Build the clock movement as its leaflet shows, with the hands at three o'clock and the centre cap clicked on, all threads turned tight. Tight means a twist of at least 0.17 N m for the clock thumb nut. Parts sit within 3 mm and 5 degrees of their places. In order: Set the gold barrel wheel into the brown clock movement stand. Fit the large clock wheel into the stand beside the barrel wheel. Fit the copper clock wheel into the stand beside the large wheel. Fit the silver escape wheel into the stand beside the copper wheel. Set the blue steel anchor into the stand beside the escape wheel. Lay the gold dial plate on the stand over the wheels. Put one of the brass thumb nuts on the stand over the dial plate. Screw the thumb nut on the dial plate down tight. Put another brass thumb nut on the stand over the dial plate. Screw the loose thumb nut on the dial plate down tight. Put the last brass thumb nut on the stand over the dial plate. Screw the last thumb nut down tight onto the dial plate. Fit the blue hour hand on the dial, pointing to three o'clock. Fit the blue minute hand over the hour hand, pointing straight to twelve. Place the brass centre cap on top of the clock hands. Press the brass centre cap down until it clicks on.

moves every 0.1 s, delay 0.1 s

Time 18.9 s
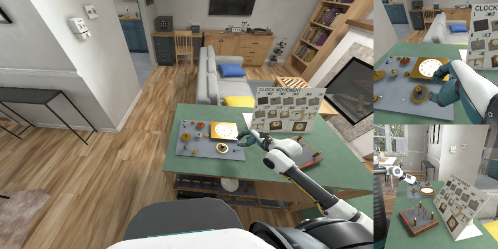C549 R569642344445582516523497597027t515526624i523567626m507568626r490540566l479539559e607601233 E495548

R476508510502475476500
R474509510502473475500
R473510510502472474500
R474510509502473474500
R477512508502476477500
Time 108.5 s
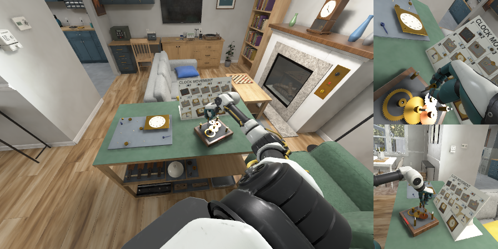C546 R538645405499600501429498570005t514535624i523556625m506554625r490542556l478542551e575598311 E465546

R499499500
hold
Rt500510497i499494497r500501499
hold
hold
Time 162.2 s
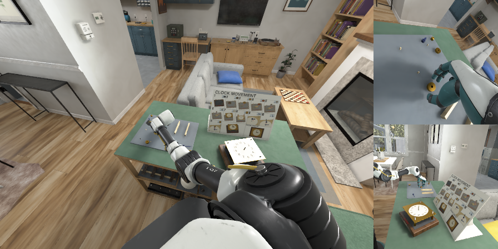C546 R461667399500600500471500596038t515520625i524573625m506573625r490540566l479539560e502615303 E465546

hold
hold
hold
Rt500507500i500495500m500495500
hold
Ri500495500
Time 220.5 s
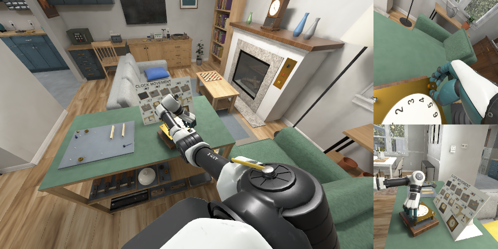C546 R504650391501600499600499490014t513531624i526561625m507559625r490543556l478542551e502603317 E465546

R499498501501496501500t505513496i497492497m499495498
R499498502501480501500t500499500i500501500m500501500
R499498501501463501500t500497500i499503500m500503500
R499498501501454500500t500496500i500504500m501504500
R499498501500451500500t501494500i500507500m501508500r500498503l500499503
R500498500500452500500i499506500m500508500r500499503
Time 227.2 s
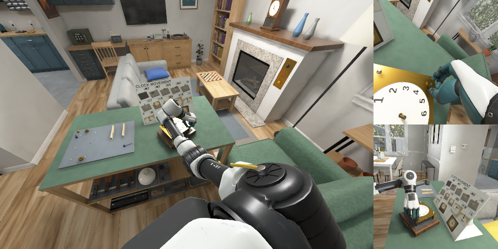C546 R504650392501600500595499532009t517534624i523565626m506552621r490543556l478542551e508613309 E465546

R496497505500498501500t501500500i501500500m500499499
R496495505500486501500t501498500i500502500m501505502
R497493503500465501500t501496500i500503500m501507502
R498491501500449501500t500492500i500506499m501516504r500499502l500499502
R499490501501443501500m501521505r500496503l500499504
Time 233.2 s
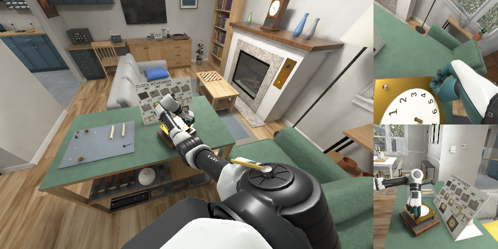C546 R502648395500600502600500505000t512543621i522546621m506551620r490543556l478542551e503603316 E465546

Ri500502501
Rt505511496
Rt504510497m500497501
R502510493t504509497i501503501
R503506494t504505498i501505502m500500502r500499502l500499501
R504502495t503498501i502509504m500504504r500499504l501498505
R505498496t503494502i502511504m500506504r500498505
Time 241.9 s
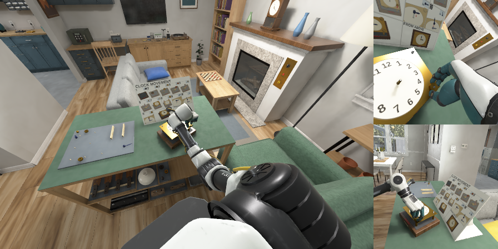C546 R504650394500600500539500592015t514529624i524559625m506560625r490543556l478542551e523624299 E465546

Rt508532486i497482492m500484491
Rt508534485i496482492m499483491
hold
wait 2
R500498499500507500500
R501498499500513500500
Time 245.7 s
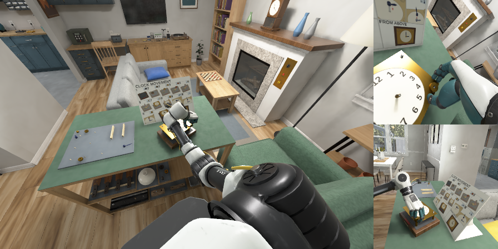C546 R504650394500600500565500576038t515520624i524573626m506573625r490541564l478540558e517621302 E465546

Rr500500502l500500501
R500497499
R500492499r500500501
R499484498
R498475498500498502500l501499501
R495469497501495505500
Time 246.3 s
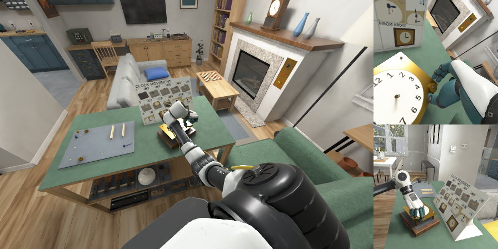C546 R504646394500600500565500576038t515520624i524573626m506573625r490540566l478540559e517620303 E465546

R488474496502488511500
R481483494504481518500
R474491492505474525500
R470494491506469529500
R467497491506467531500
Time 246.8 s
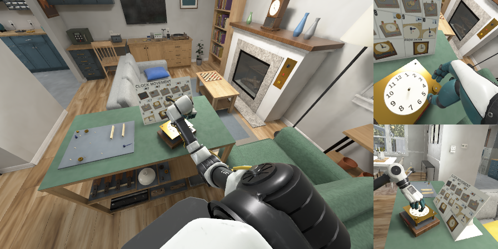C546 R494637392471596502537510592038t515521624i524573626m506573625r490540566l479539560e530623300 E465546

R466498492506467532500
R467503492505469531500
R470508493505472528500
R477509495504480522500
R485507498503487515500
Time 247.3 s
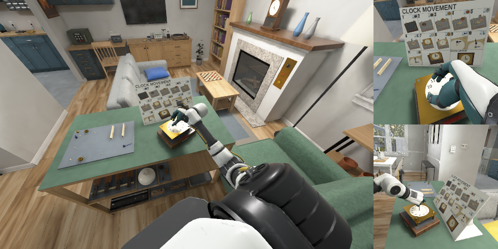C546 R476638388432571483480504598038t515521624i524573626m506573625r490540566l479539560e548621300 E465546

R493503499501494508500
R498501499
hold
R500499499500500500500
hold
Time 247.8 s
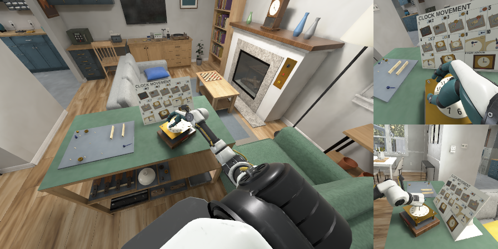C546 R473640388426564478472500596038t515521624i524573626m506573625r490540566l479539560e549621301 E465546

R499498499
B501501503
B505504512
B512508526
B518513540
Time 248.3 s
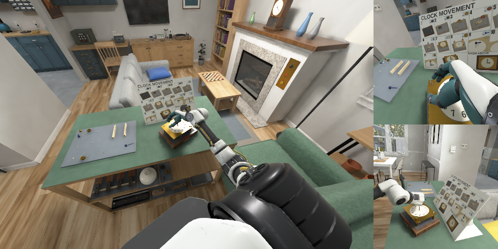C546 R472639388426564479472500596038t515521624i524573626m506573625r490540566l479539560e547621302 E465546

B524518553
B528521563
B531523570
B532525574
B532525574
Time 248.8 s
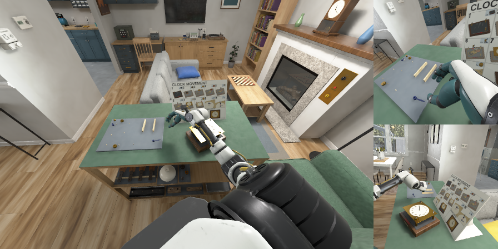C546 R472640387426564478472500596038t515521624i524573626m506573625r490540566l479539560e552621298 E465546

B530524571
B528522565
B525519556
B520515544
B514510531
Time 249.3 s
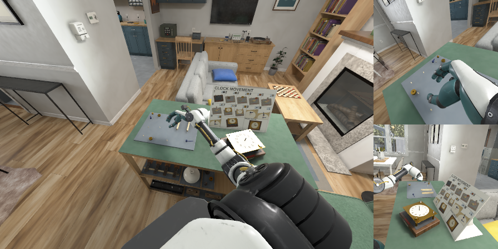C546 R474640387427564478472500596038t515521624i524573626m506573625r490540566l479539560e550621300 E465546

B507505517
hold
hold
hold
hold
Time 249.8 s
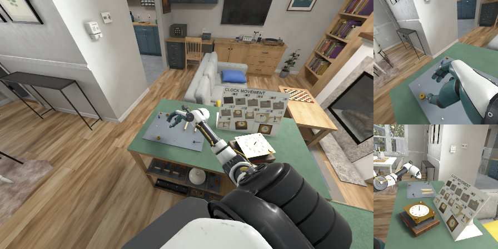C546 R473640388426564478472500596038t515521624i524573626m506573625r490540566l479539560e549621301 E465546

hold
hold
hold
hold
R500498498
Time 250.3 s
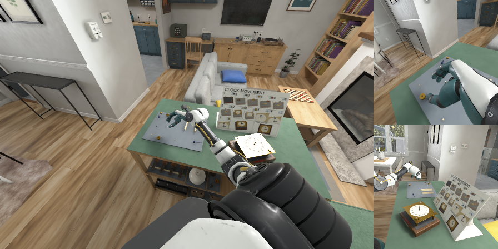C546 R473640388427564478472500596038t515521624i524573626m506573625r490540566l479539560e549621301 E465546

R496500498503497497500
R491504497506492493500
R483509495511486487500
R476514493515480481500
R471517492519476477500
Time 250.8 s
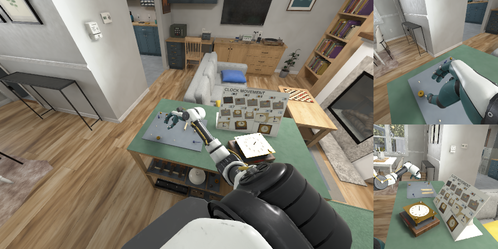C546 R467644386443578476455494589038t515521624i524573626m506573625r490540566l479539560e538621303 E465546

R469518491521474475500
R469519489521474475500
R470519489521474476500
R474521490518477479500
R479522492515482483500
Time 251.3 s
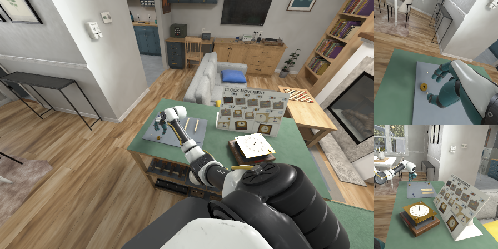C546 R455656383489599492418495557038t515521624i524573626m506573625r490540566l479539560e512620302 E465546

R487524494509489489500
R495525496505495494500
R499520498502498498500
R500513499
R500505499
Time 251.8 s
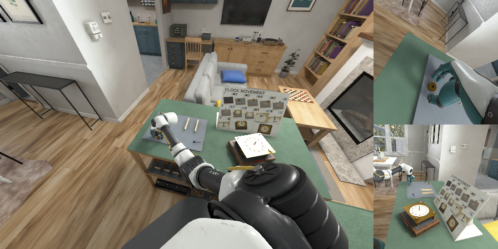C546 R452667382500600500412500548038t515521624i524573626m506573625r490540566l479539560e506619300 E465546

hold
hold
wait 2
Rt500505500i500494500m500495500
hold
Rt500505500i500494500m500495500
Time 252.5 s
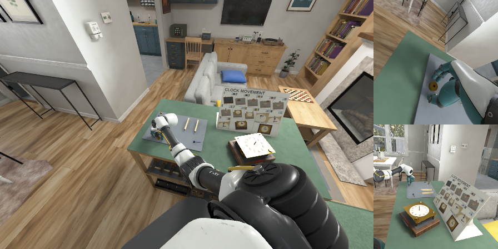C546 R452668382500600500412500548033t515523624i524570626m506570625r490540566l479539560e506619300 E465546

Rt500505500i500494500m500495500
Rt500504500i500494500m500495500
Rt500504500i500494500m500495500
Rt500505500m500495500
Rt500499500i500499500m500495500
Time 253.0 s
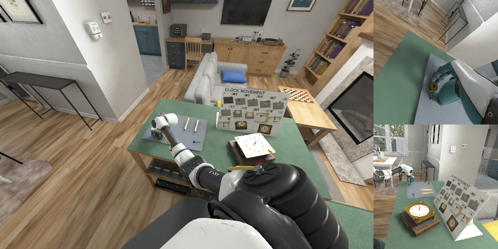C546 R452668382500600500412500548020t515528625i524563626m506563625r490540566l479539560e506619300 E465546

Rt500504499i499496499m500498499
Rt501510497i499494498m500497498r500500498l500501498
Rt501513497i499494498r500500497l501500497
Rm500497498
R500495499t501512497i499493498m500495498r500500497l501500497
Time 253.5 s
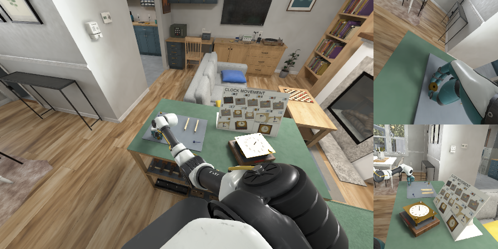C546 R452668382500600500412500548018t515529624i524561626m506562625r490540564l479539558e506619300 E465546

R499489499r500500497
R503479499500499500500l500500498
R510470500500496500500t501512497r500500497l500500498
R524469501500490500500l500500498
R540473503500482500500t501513497i498492498m499494498r500500497l500501498
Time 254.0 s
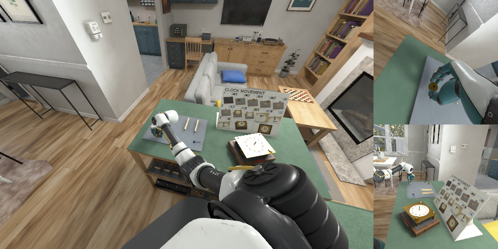C546 R453661382500600500411500546018t515529624i524561626m507562625r491540561l479539555e508619301 E465546

R553479504500477500500t501515496l500501498
R560481505500474500500i498491497m499493497r499501498
R563481504499472500500l500501499
R563480504499472500500l500501499
R563480505500472500500m500494498r500501499
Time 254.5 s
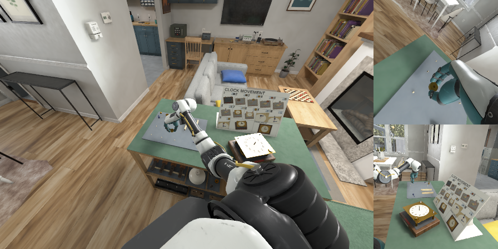C546 R482650384500600500400500503017t515529625i524561626m506561625r490541557l479541552e535613314 E465546

R563481505500472500500
R562481504499473500500
R560481504499474500500r500501499
R550484503499478500500
R535488502499484500500
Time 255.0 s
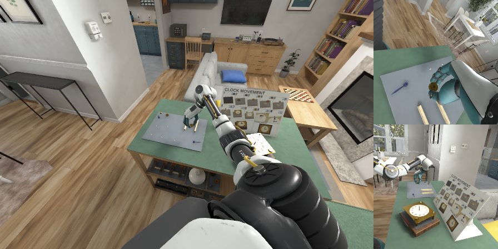C546 R510642386500600501408500462017t515529625i524561626m506562625r490542557l478541551e547602322 E465546

R519493500499491500500
R508495499
R502497498
hold
hold
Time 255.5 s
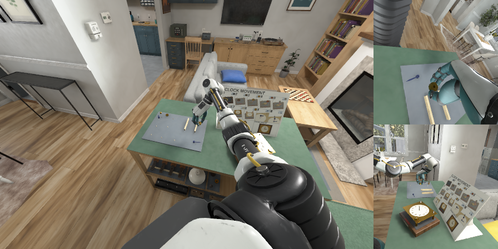C546 R520639387500600500415500448017t515529625i524561626m506562625r490542556l478541551e548597325 E465546

B501499497
B502496487
B504491472
B506486458
B508482446
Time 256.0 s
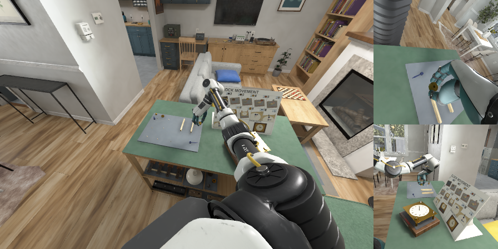C546 R521639387500600500415500448017t515529625i524561626m506562625r490542556l478541551e549597326 E465546

B508479436
B509477429
B510476426
B510477427
B509477429
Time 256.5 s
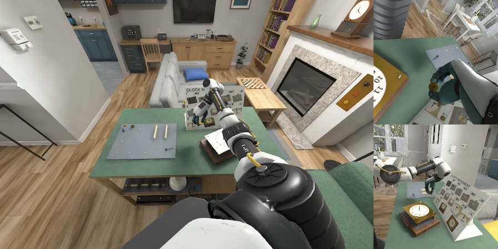C546 R520639387500600499415499448017t515529625i524561626m506562625r490542556l478541551e548597324 E465546

B508479435
B507482445
B506486457
B504491470
B502496486
